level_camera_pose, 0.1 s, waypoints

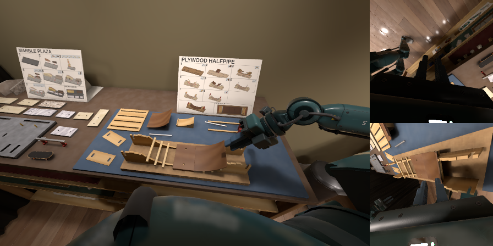R 154 372 268, -62 78 8, 77 63 -10, 19. L -500 366 65, 1 100 0, -44 0 90, 18. Base. Head -15 45. Camera 1378, 0 71 71, 100 0 0
R539593317438578508577563490019 L375592266501600500456500590018 B500500500 E500500

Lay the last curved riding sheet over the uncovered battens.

R539591317437578508577563490019 L375591266 E501500
